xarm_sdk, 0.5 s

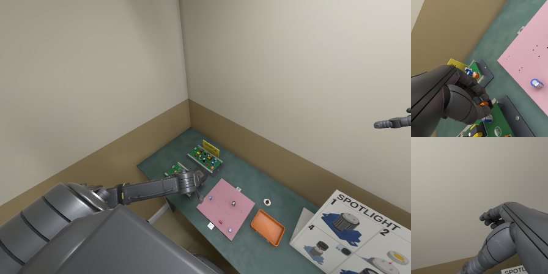R 480 -162 582, 46 58 -68, 77 -63 -1, 81, tips 13 -10 103, 18 89 104, 3 90 105, -11 90 102, -24 88 86. L 405 229 90, 5 21 -98, -98 20 0, 5, tips 12 -29 104, 20 -47 105, 5 -47 105, -8 -35 48, -18 -34 43. Base. Camera 122 40 757, 60 34 -72, 49 -87 0
right.set_servo_cartesian([479.6, -162.1, 582.0, -178.8, -47.5, 49.7])
right.set_gripper_position(850)
right.move_thumb(12.6, -10.4, 103.3)
right.move_index(17.7, 89.0, 104.3)
right.move_middle(3.3, 89.6, 105.3)
right.move_ring(-10.5, 89.9, 102.2)
right.move_little(-23.7, 87.9, 85.8)
left.set_servo_cartesian([404.8, 229.2, 90.1, -179.8, 12.2, -101.4])
left.set_gripper_position(52)
left.move_thumb(12.3, -29.5, 104.2)
left.move_index(20.0, -46.6, 105.2)
left.move_middle(5.5, -47.5, 104.7)
left.move_ring(-8.3, -35.0, 47.8)
left.move_little(-18.2, -34.4, 43.1)
base.move(0.0, 0.0, 0.0)

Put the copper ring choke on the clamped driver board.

right.set_servo_cartesian([479.8, -161.7, 581.9, -178.8, -47.4, 49.7])
left.set_servo_cartesian([437.7, 365.7, 86.0, -179.1, 12.2, -100.6])
left.set_gripper_position(0)
left.move_thumb(13.4, -38.1, 101.7)
left.move_index(19.0, -41.8, 103.5)
left.move_middle(5.2, -43.7, 103.1)
left.move_ring(-8.4, -34.8, 48.0)
left.move_little(-18.1, -35.1, 43.2)
base.move(-0.1, -0.1, 0.0)
